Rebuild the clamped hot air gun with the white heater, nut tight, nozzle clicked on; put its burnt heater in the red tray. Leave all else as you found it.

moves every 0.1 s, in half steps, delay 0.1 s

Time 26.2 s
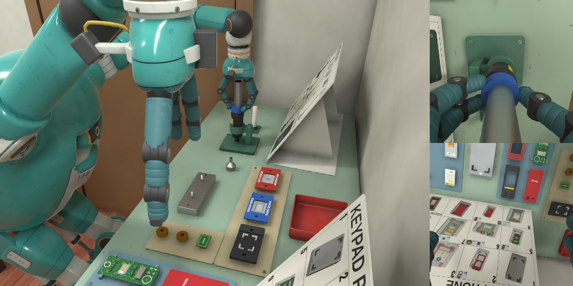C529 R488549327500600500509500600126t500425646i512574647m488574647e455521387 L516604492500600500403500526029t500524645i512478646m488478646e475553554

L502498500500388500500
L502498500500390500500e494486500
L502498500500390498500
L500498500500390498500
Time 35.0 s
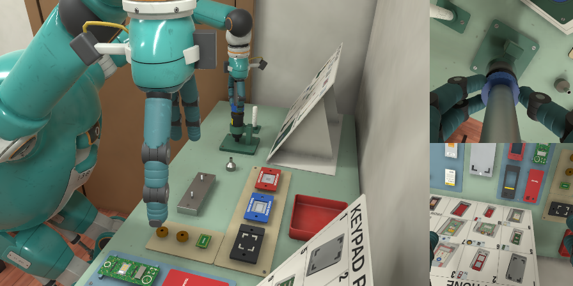C529 R488549327500600500509500600126t500425646i512574647m488574647e455521387 L516604492500600500518500402029t500524645i512477646m488478646e473546553

hold
L500500502500498500500t500492498i500506498m500505499
Lt500501500i500501500m500501500
Lt500501500i500498500m500498500
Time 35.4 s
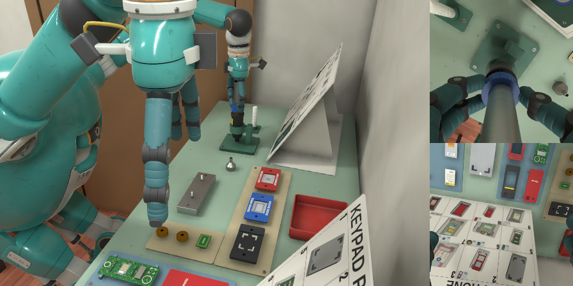C529 R488549327500600500509500600126t500425646i512574647m488574647e455521387 L516604492500600500520500402030t500525645i512477646m488478646e473546553

L500500500502508500500t500502500i500497500m500497500
L500500500502544500500t500503500i500496500m500496500
L500500500500586502500t500504500i500495500m500495500e502504500
L500500500500606502500t500504500m500495500
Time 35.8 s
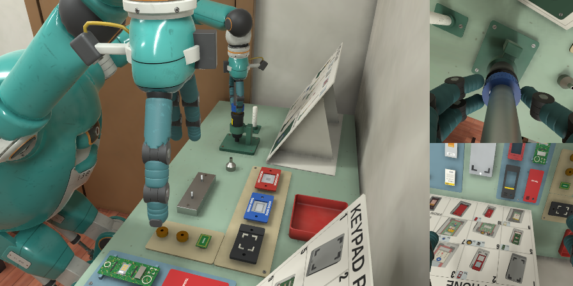C529 R488549327500600500509500600126t500425646i512574647m488574647e455521387 L516604492500600501498501400036t500528645i512474647m488475646e473547553

L500500498500610500500t500502500i500497500
L500500498500610500500
L500500500500610500500e502510504
L500500500500608500500
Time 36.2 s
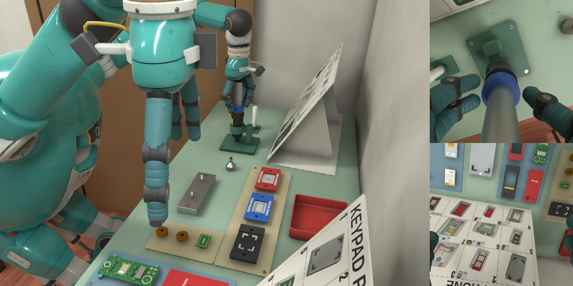C529 R488549327500600500509500600126t500425646i512574647m488574647e455521387 L516604492500600500426500432043t500531645i512471647m488471646e474549553

L500500500500608500500
L500500500500610502500e504510500
L500500500500610502500
L500500500500610500500
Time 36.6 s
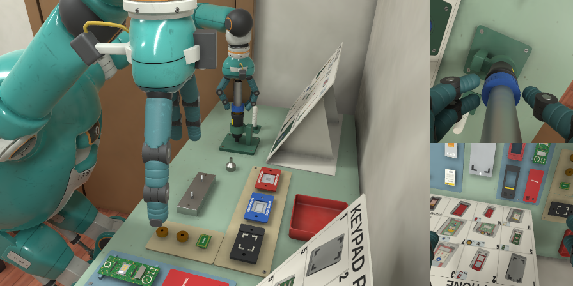C529 R488549327500600500509500600126t500425646i512574647m488574647e455521387 L516604492500600500400500507043t500531645i512470647m488470646e475551554

L500502500500610500500e504510500
L500500500500610500500
L500500500500610500500
L500500500500608500500e504508498
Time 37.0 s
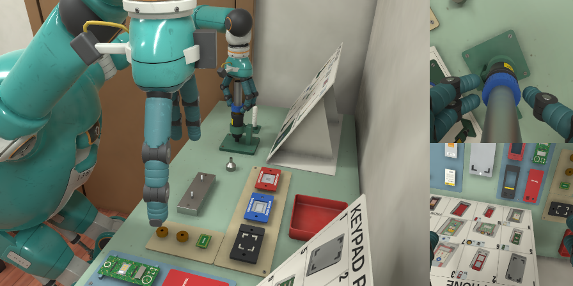C529 R488549327500600500509500600126t500425646i512574647m488574647e455521387 L516604492500600500436500577043t500531645i512470647m488470646e475554554

L500500500502610500500
L500500500502610500500
L500500500500608502500e502506500
L500500500500608502500
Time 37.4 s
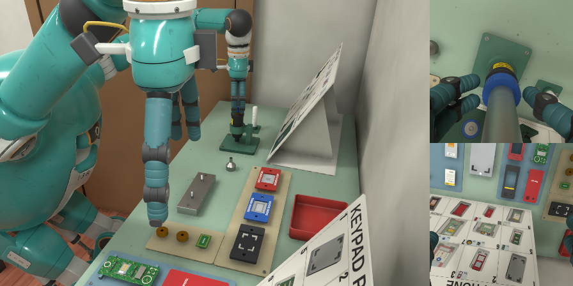C529 R488549327500600500509500600126t500425646i512574647m488574647e455521387 L516604492500600500512500599043t500531645i512470647m488470646e476556554

L500500500500610500500
L500502500500610500500
L500500500500610500500e502508500
L500500500500610500500
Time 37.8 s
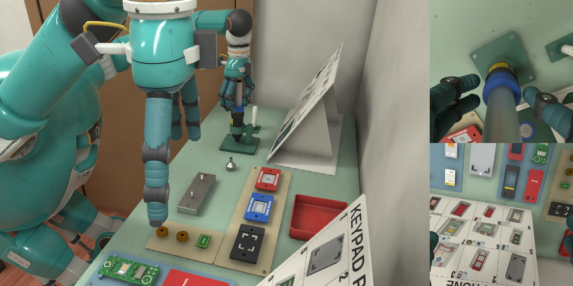C529 R488549327500600500509500600126t500425646i512574647m488574647e455521387 L516604492500600500580500560043t500531645i512470647m488470646e477558554

L500498500500610500500
L500500500500610500500e502508500
L500502500500608500500
L500500500500610500500e502502498
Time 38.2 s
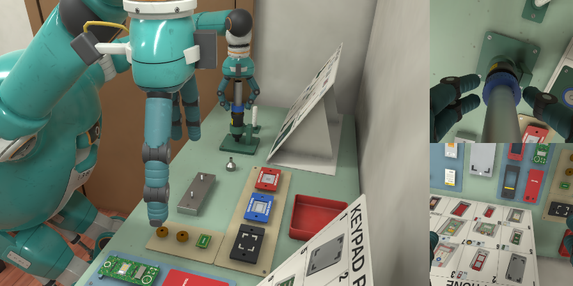C529 R488549327500600500509500600126t500425646i512574647m488574647e455521387 L516604492500600500599500483043t500531645i512470647m488470646e477560554

L500500500500602500500
L500500500500564500500
L500502500500524500500
hold
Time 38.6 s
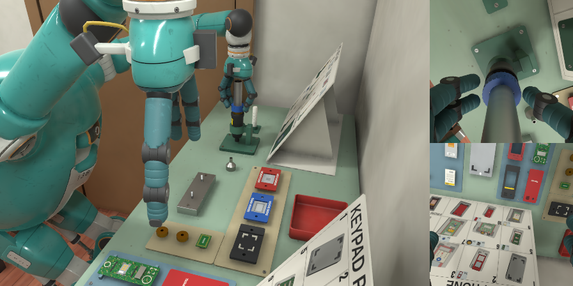C529 R488549327500600500509500600126t500425646i512574647m488574647e455521387 L516604492500600500573500431043t500531645i512470647m488470646e478561554

L500498500500500500500
Lt500496500i500504500m500504500
Lt500488500i500512500m500511500
L500500500502498500500t500488500i500512500m500511500
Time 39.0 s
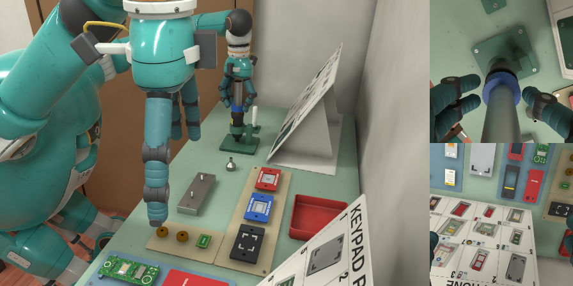C529 R488549327500600500509500600126t500425646i512574647m488574647e455521387 L516604492500600500572500431040t500529646i512472647m488472646e478561554

Lt500499500i500500499m500499500
Lt500495497i500501498m500500499
Lt500489495i500506497m500505497
L500500502500492500500t500485494i500510497m500510497
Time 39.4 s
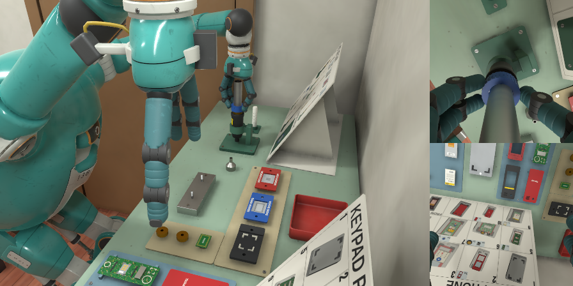C529 R488549327500600500509500600126t500425646i512574647m488574647e455521387 L516604492500600501573501432032t500526646i512476646m488476646e478561553

L500500502500454500500
L498500502500414500500t500484495i500511497m500510497
L498498502500394498500e496490502
L498498502500388498500
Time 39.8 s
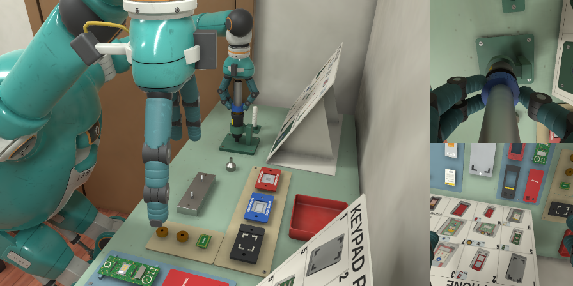C529 R489549327500600500509500600126t500425646i512574647m488574647e455521387 L516604492500600500594500467030t500524645i512477646m488477645e478561553

L498498500500388500500m500510498e496486500
L498500500498388500500
L498500500498390500500
L498500500500388500500e496486500
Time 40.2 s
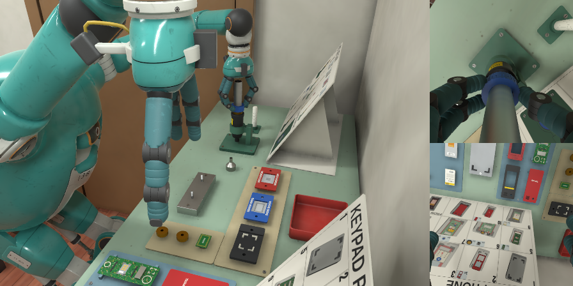C529 R488549327500600500509500600126t500425646i512574647m488574647e455521387 L516604492500600500588500547030t500524645i512478646m488478646e477559554

L498500500500388500500
L498500500500388500500
L498500500500390500500
L498500498500388500500e496488500
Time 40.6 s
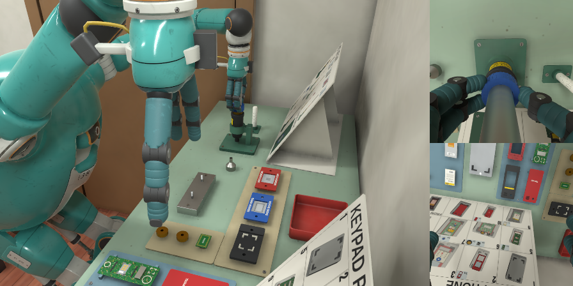C529 R488549327500600500509500600126t500425646i512574647m488574647e455521387 L516603492500600500526500597030t500524645i512478646m488478646e476557554

L500500498500390498500
L500500498500390498500
L500500500498390500500e496492502
L500500500498390500500
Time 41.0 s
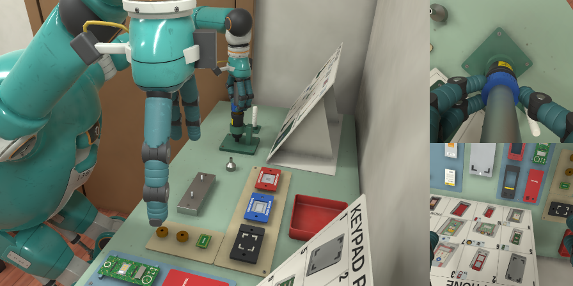C529 R488549327500600500509500600126t500425646i512574647m488574647e455521387 L516603492500600501448499585030t500524645i512478646m488478646e476555554

L500500498500388500500e496486498
L500500498500388498500
L500500500500390498500
L500500500500390500500e496488498
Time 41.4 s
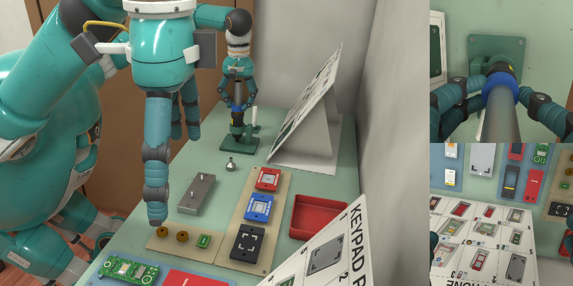C529 R488549327500600500509500600126t500425646i512574647m488574647e455521387 L516603492500600501402500520030t500524645i512478646m488477646e475552553

L502500500500390500500
L502500500500390498500
L500500500500390498500e494486500
L500500500498388498500
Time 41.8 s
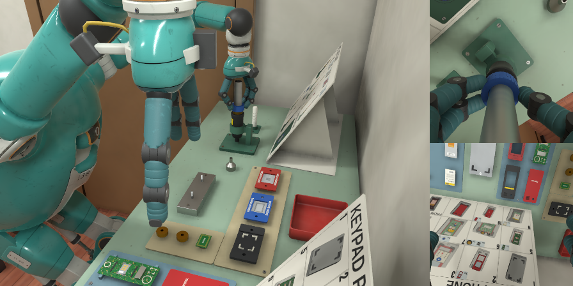C529 R488549327500600500509500600126t500425646i512574647m488574647e455521387 L516603492500600501418500442030t500524645i512477646m488477646e474550553

L500500500498390498500
L500500500500398500500
L500500500500436500500e498490496
L502500500500476500500
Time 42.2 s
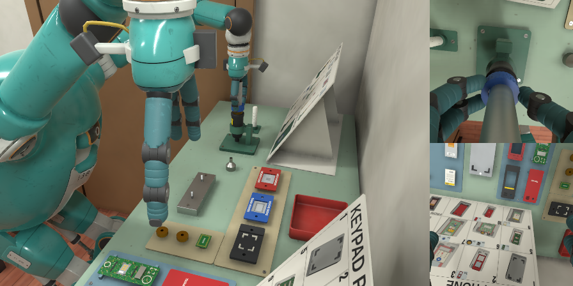C529 R488549327500600500509500600126t500425646i512574647m488574647e455521387 L516603492500600500481500402029t500524645i512477646m488477646e474548553

hold
hold
L500500502t500489497i500508498m500508498
L500500502500502500500t500496499i500503499m500503499
Lt500501500i500499500m500499500
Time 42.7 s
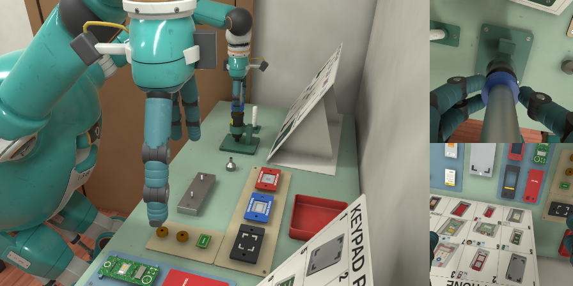C529 R488549327500600500509500600126t500425646i512574647m488574647e455521387 L516603492500600500485500401030t500525645i512477646m488478646e473547553

L500498500t500502500i500498500m500498500
L500490498502500500500t500503500i500496500m500496500
L500480498504500500500t500503500i500496500m500496500
L500476498m500496500
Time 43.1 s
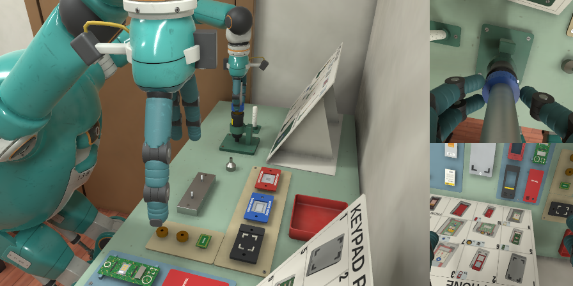C529 R488549327500600500509500600126t500425646i512574647m488574647e455521387 L516601492500600502484502401037t500528645i512474646m488474646e473546552

L500478498502498500500i500498500m500497500
L500486498t500501500i500498500
Lt500501500
hold
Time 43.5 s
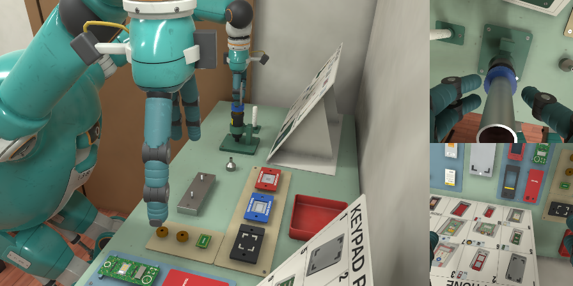C529 R488549327500600500509500600126t500425646i512574647m488574647e455521387 L516598491500600502485502401041t500530645i512472646m488471646e473545551

hold
Lt500495500i500504500m500504500
L500500498500498498500
Lt500495500m500504500
Lt500495500i500504500m500504500
Lt500495500i500504500m500504500
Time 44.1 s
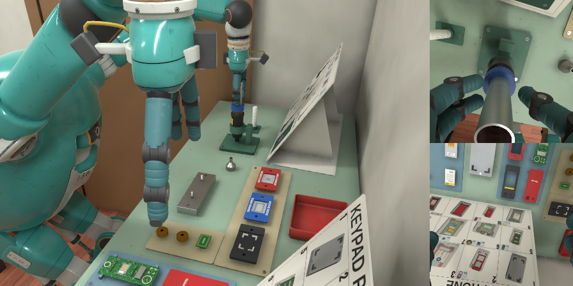C529 R488549327500600500509500600126t500425646i512574647m488574647e455521387 L516598491501600502486503401033t500525645i512475646m488475646e473545551

Lt500495500m500504500
Lt500495500i500504500m500504500
Lt500495500m500504500
Lt500495500i500504500m500504500
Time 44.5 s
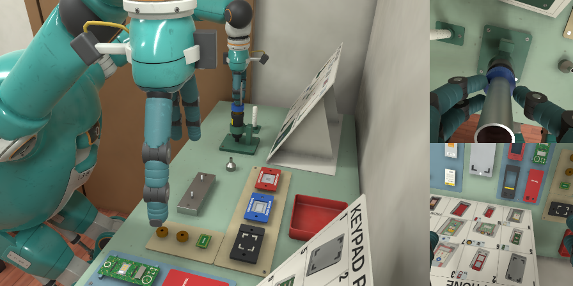C529 R488549327500600500509500600126t500425646i512574647m488574647e455521387 L516598491501600502486503401024t500520645i512478646m488479646e473545551

Lt500495500i500504500m500504500
Lt500499500m500504500
Lt500501500i500501501m500499500
L500498500500502500500t500489495i500506498m500507497
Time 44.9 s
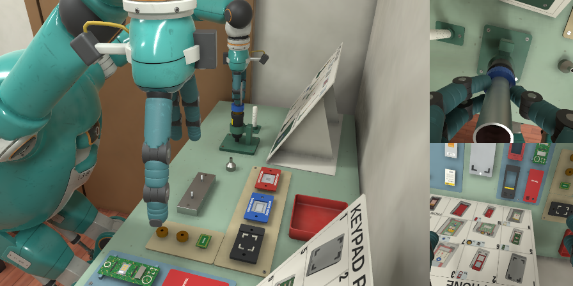C529 R488549327500600500509500600126t500425646i512574647m488574647e455521387 L516598491501600502486503401017t500517646i512482646m488482647e473545551

L500496500t500478490i500514495m500515494
L500494500t500471485i500520491m500522491
L500494500t500474486i500520491
L500492500i500521491m500522491
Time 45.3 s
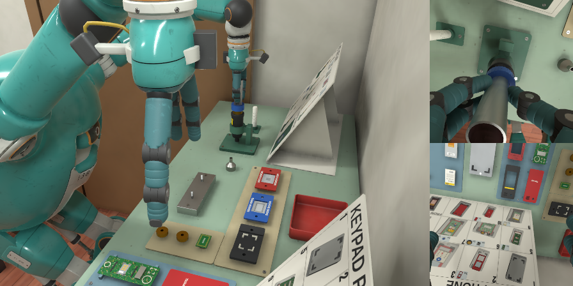C529 R488549327500600500509500600126t500425646i512574647m488574647e455521387 L516597491501600502485502401013t500513644i512483646m488483646e473545551

L500492500
L500492500
L500494500
L500494500
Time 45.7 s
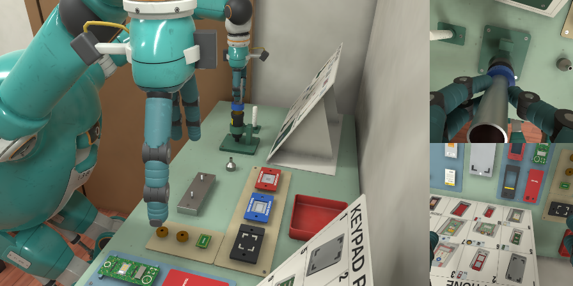C529 R488549327500600500509500600126t500425646i512574647m488574647e455521387 L516596491501600502485502401012t500513644i512483646m488483646e473544551

L500492500
L500484500
L498476500
L498468500
